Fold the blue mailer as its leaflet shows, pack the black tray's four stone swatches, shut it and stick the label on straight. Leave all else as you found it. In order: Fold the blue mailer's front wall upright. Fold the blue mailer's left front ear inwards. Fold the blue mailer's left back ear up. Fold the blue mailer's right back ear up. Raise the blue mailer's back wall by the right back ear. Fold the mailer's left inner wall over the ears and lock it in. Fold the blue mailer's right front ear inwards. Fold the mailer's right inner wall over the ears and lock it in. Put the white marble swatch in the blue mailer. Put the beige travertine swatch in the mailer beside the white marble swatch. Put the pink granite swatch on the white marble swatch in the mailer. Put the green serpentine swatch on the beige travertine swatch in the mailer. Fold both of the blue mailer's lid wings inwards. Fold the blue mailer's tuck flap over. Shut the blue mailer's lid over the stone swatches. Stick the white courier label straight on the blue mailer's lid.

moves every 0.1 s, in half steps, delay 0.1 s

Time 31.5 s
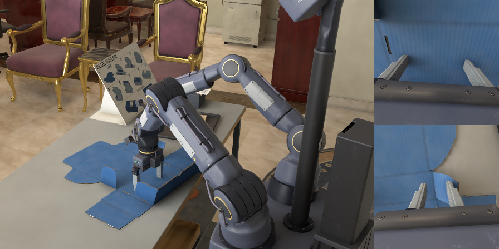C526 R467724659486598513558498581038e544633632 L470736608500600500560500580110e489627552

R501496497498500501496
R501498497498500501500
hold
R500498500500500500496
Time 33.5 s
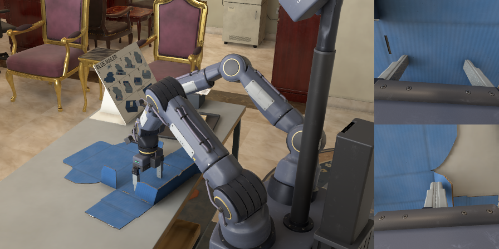C526 R467724658484598511558500581000e544632633 L470736608500600500560500580110e489626552

R514486492505500506500
R520482486506500508500
R527482481507500510500
R528482479507500510500
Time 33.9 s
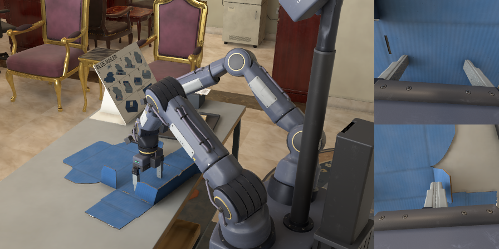C526 R470721656479597515558500581000e548627631 L470736608500600500560500580110e489626552

R533484476509500511500
R537488474510500513500
R538494472511500515500
R541500470508500514500
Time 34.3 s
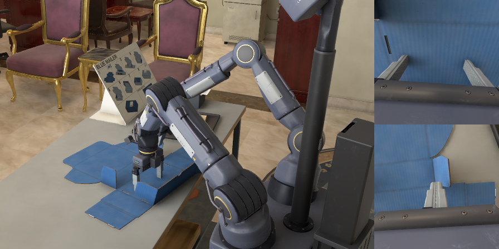C526 R477718652471593521558500581000e554617627 L470736608500600500560500580110e489626552

R541508470507500510500
R539514471505500506500
R536518473
R535522475
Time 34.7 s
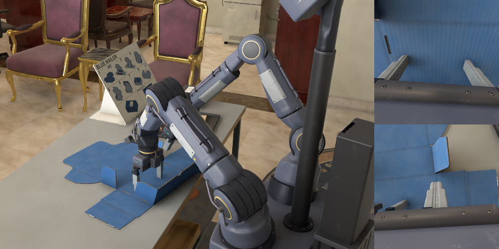C526 R484720646465590525558500581000e557610619 L470736608500600500560500580110e489626552

R528524480
R523524483
R513514490
hold
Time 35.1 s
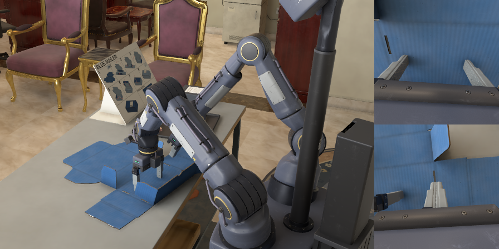C526 R490725642464590526558500581000e556609613 L470736608500600500560500580110e489626552

hold
hold
R502500528496498491500
R504498557492498482500
R505496577487498475500
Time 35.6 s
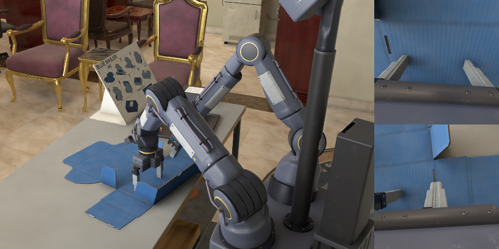C526 R491725642465590525558500581000e556610616 L470736608500600500560500580110e489627552

R499494571487498475500
R482498561486498480500
R464500552485498483500
R449504543484500485500
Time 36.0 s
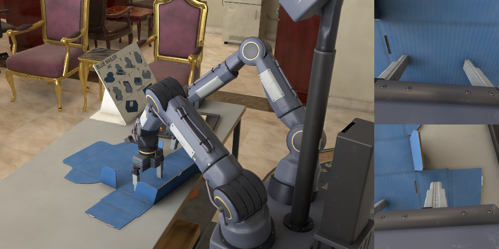C526 R490725658481597516557497582000e559618633 L470736608500600500560500580110e489626552

R443502535486500489500
R451498509487500495500
R461488483487500501500
R468484464485500507500
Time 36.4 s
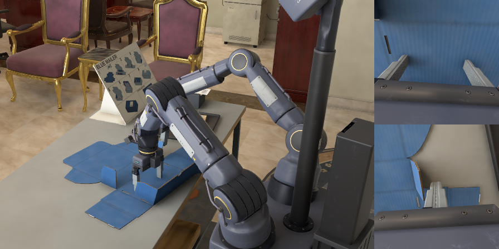C526 R480725664490599505556502583000e552630639 L470736608500600500560500580110e489626552

R470484459486500508500
R473492460487500510500
R472498458487500510500
R475508461
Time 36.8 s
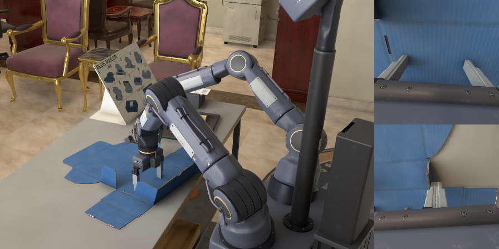C526 R473723657484599495556513582000e551632639 L470736608500600500560500580110e489626552

R475516461
R478524466
R480528470
R485532476498500501500
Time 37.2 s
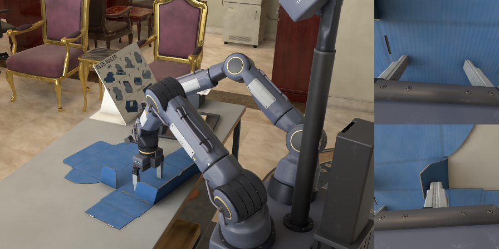C526 R468726649482598492555517582000e547634638 L470736608500600500560500580110e489626552

R489534481
R494530487
R497524493
R498514496
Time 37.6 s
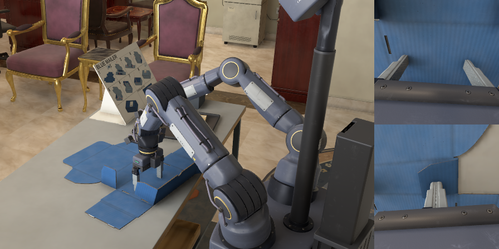C526 R466732645482598491555518581000e544638637 L470736608500600500560500580110e489626552

hold
hold
R498456505508500498500
R498414514514500498540
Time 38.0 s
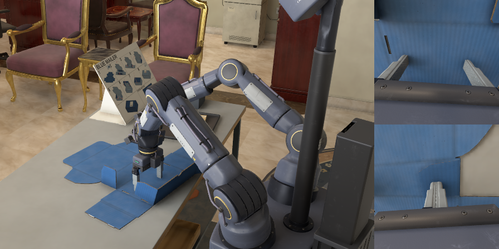C526 R465734645482598491555518581000e543639637 L470736608500600500560500580110e489626552

R499396522520502500500e518448476
R507414534521502497500
R513448547519500498500
R516480554516500497500
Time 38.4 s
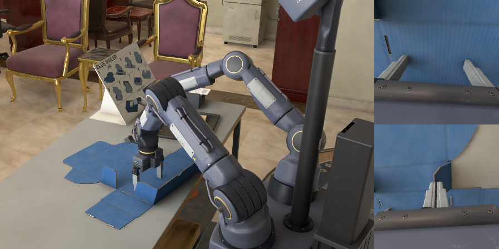C526 R465717649483598503556507582009e546629632 L470736608500600500560500580110e489626552

R511498539
hold
R501500502502500499500
hold
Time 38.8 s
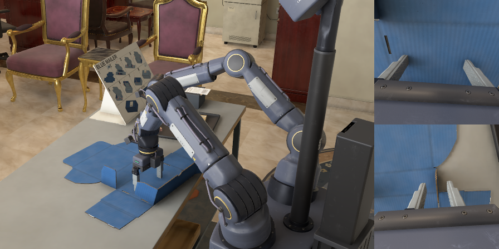C526 R467714657484598510556501583040e547628632 L470736608500600500560500580110e489626552

hold
R498518501
R495538503
R494548505
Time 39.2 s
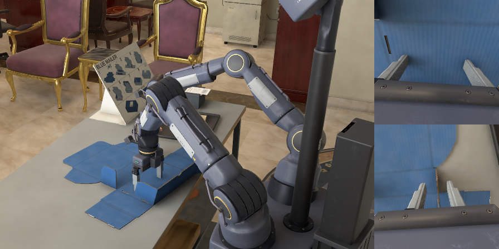C526 R467715657484598511556500583040e547629632 L470736608500600500560500580110e489626552

R495546504
R496528502
hold
hold
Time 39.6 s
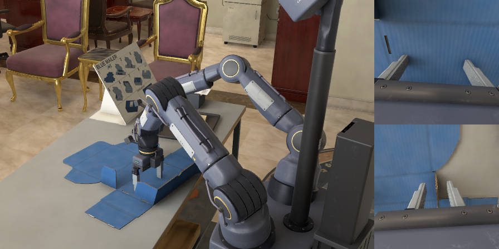C526 R466724658485598511556500583040e544634633 L470736608500600500560500580110e489626552

R502498499500500500496
hold
hold
hold
R499500498500500500496
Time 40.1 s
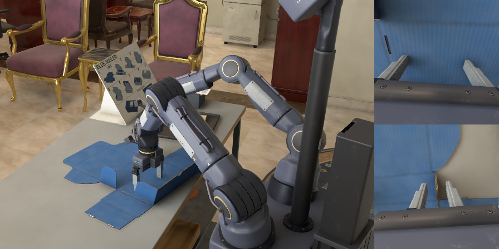C526 R466724658485598511556500583036e544634633 L470736608500600500560500580110e489626552

hold
R499498498500500500496
R502498499
R502498499501500502496
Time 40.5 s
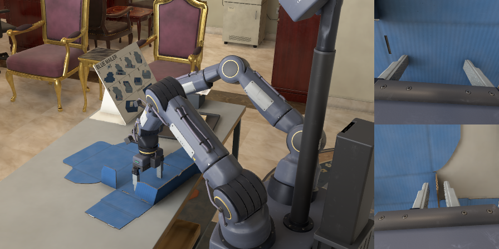C526 R466724658485598511556500583028e543634633 L470736608500600500560500580110e489626552

hold
R500500500500500500496
hold
R500500500500500500496
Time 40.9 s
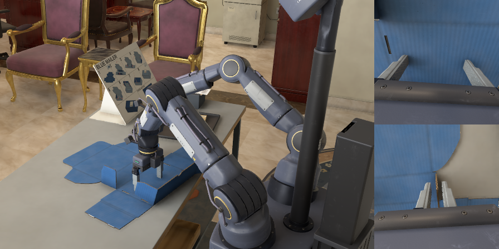C526 R466724658484598511556500583020e544633633 L470736608500600500560500580110e489626552

R502498499
R502498499500500500496
hold
R499500498500500500497
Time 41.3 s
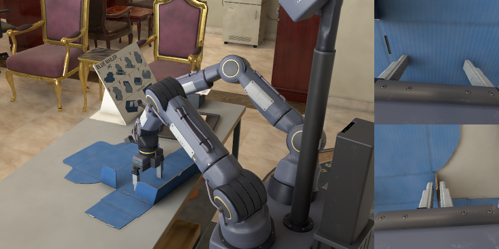C526 R466724658484598511556500583012e544633633 L470736608500600500560500580110e489626552

hold
R502498499500500500497
R502498499
hold
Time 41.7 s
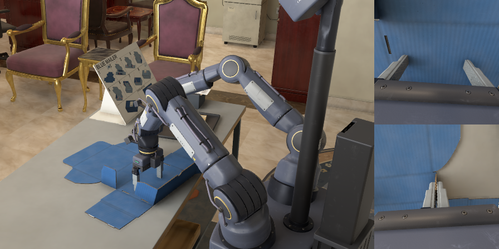C526 R466724658484598511556500583003e544634633 L470736608500600500560500580110e489626552

R505494497501500502500
R510488493502500504497
R517484488505500506500
R523478483506500508500
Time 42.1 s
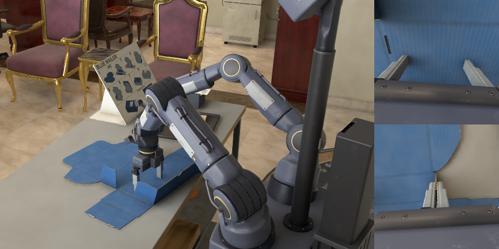C526 R466724658482598512556500583002e545632633 L471736608500600500561500579110e489626552

R529474478506500508506
R534472473503498507500
R536476468503498507500
R539480465506498508500
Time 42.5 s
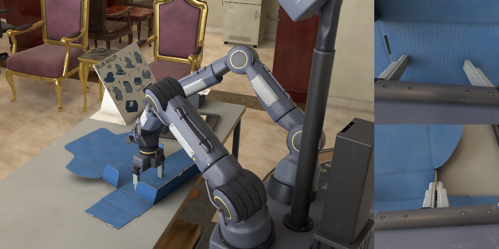C526 R471721656474595518557500582003e551623630 L471736609501600500562499578110e489626552

R543488460506496508500
R543494460505496511506 L495518498
R546502461504496509500
R544512462
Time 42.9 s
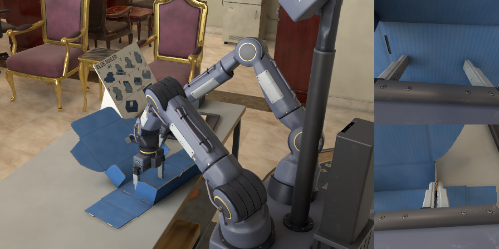C526 R479719650466591524557499582003e556614623 L471736609500600500562500578110e489626552

R541522464
R537528465497498499500
R532532470
R528532474
